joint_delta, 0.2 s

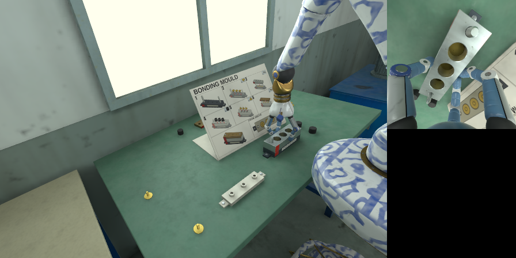R joints 7 33 -2 123 4 29 -12, 419 -48 869, -7 3 -100, 100 0 -7, 42, tips 0 -44 146, 9 19 140, -10 20 140. Torso joints 577. Base. Camera 21 616 1375, 72 -46 -52, -59 -80 -12

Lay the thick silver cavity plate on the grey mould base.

R500506501502501492500485t500516496i495492497m505492497 B500500500
